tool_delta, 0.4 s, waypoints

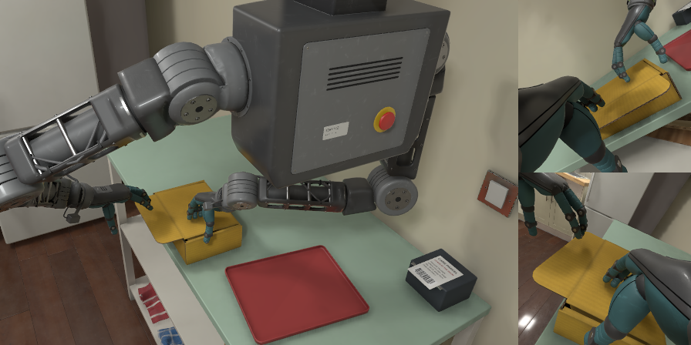R -124 772 943, -25 97 -2, -50 -11 86, 79, tips 15 0 124, 21 94 126, 4 94 125, -13 95 122. L -306 764 959, 30 92 23, -75 38 -54, 94, tips 15 8 124, 21 -101 125, 4 -102 125, -12 -102 122. Base. Camera 865, 2 53 85, 100 -5 0

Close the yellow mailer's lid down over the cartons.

R499500500500500500499t500500500i500499500m500499500r500500500 L499507510500500500501t500500500i500501501m500500500r500500500 B500500500
